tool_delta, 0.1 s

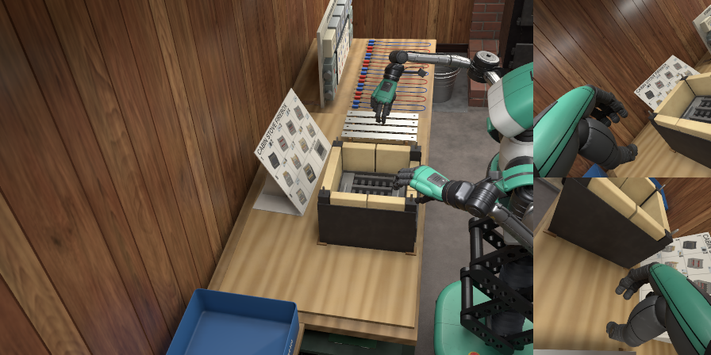R 316 1172 1734, -8 100 4, -54 -1 -84, 42, tips 15 18 125, 24 75 125, 6 75 125, -10 40 66, -21 40 59. L 268 952 1062, -37 82 44, 53 58 -62, 42, tips 15 -18 125, 22 -75 126, 4 -75 125, -13 -76 122, -28 -77 109. Base. Camera 1360, -7 63 77, 99 11 0

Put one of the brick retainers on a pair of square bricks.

R474464523499497482501t500500500i500500500m500500500r500500500l499500499 L500500500t500500500i500500500m500500500r500500500l500500500
